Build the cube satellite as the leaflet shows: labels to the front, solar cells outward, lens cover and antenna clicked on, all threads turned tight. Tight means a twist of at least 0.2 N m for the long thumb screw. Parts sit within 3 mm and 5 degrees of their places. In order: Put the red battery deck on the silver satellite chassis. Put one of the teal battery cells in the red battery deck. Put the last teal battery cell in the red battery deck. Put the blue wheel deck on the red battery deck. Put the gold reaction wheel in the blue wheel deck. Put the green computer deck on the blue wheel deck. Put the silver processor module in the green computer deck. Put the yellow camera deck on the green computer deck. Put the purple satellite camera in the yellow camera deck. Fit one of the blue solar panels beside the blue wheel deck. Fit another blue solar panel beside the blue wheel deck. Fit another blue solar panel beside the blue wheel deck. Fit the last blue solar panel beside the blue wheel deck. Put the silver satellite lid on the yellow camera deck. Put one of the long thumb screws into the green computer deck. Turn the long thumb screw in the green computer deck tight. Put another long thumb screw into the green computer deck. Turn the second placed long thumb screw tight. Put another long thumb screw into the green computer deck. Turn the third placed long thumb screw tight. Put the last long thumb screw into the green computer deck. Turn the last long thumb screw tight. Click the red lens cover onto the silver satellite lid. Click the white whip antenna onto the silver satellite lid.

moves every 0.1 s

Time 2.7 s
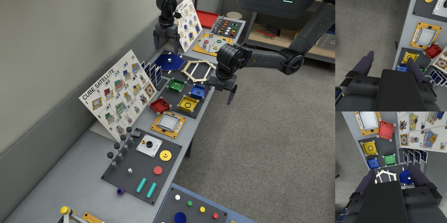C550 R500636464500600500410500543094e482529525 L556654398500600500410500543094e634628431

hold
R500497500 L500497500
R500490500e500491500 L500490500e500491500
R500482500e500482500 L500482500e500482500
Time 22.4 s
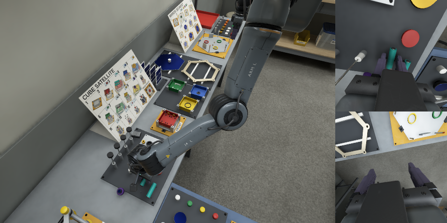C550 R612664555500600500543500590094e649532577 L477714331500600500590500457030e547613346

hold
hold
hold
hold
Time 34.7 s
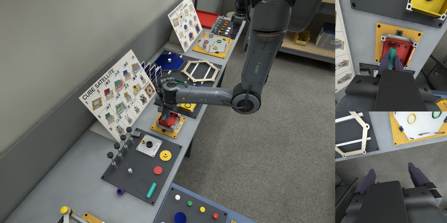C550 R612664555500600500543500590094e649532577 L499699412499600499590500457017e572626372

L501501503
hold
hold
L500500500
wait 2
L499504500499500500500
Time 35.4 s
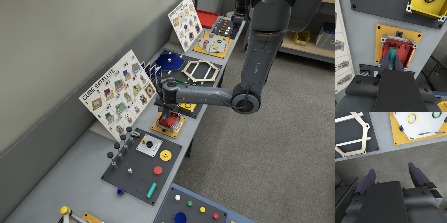C550 R612664555500600500543500590094e649532577 L499700412499600500590500457017e572626372

L499509500
L499511500
L500511500
L500508500500500500500
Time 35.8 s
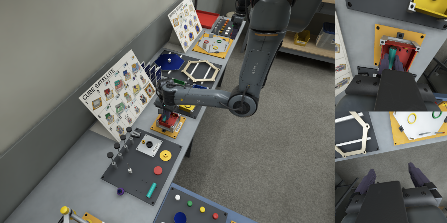C550 R612664555500600500543500590094e649532577 L499704412500600499590500457017e568625368

L500506499
L500505500
L500505500
hold
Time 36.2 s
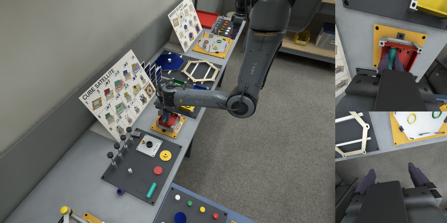C550 R612664555500600500543500590094e649532577 L499707412500600499590500457017e567625367

hold
hold
L501501500500500500510
L501501500500500500507
hold
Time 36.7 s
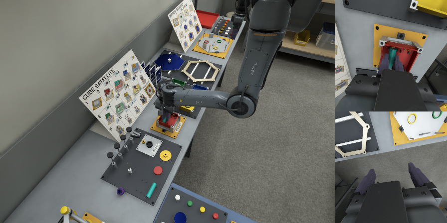C550 R612664555500600500543500590094e649532577 L499707412499600499590500457023e567625367

hold
hold
hold
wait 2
L499485500
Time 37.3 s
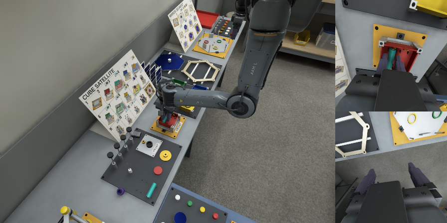C550 R612664555500600500543500590094e649532577 L499707412500600499590500457024e567625367

L499471496
L497474481
L495484464499500500503
L493494453
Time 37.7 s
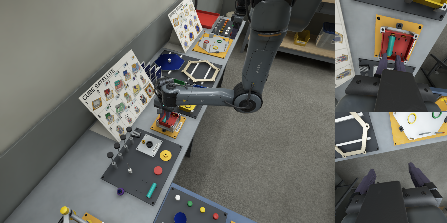C550 R612664555500600500543500590094e649532577 L498696404499600499590500457024e574626373

L493502450500500499500e503500499
L493505450
L493506451
L492505450
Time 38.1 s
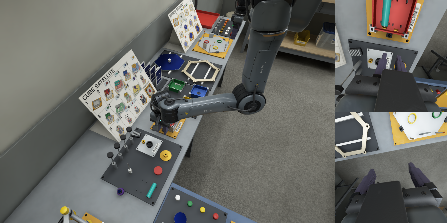C550 R612664555500600500543500590094e649532577 L494698382500600499590500457027e573625370

L492505450500500500500
L492505451
L492505450
L493505450500500500503e489492477
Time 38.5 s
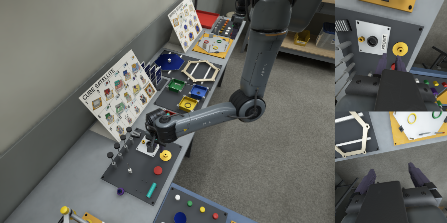C550 R612664555500600500543500590094e649532577 L490701360500600499590500457027e568623360

L493505451e488492478
L492506452e487490476
L492505450500500500500e485488475
L493505450e483486476
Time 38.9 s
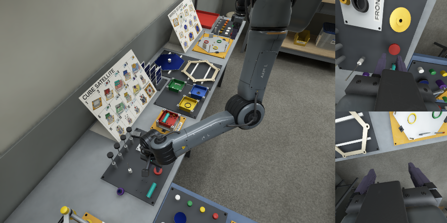C550 R612664555500600500543500590094e649532577 L487703338500600500590500457030e562618349

L493506453e483486478
L494508463e484488483
L496510474e487492489
L498508487
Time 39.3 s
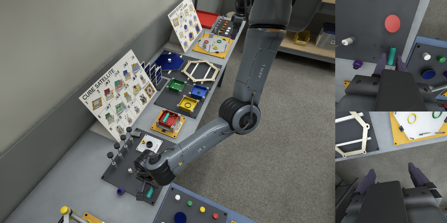C550 R612664555500600500543500590094e649532577 L484707321500600500590500457030e554613342

L500503496
hold
hold
hold
hold
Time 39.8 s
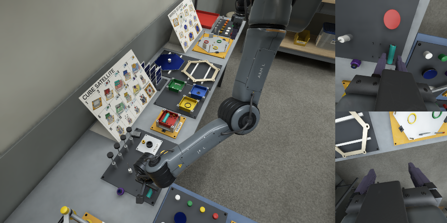C550 R612664555500600500543500590094e649532577 L484707320500600500590500457030e554613341

hold
L500506500
L501512500
L500514500
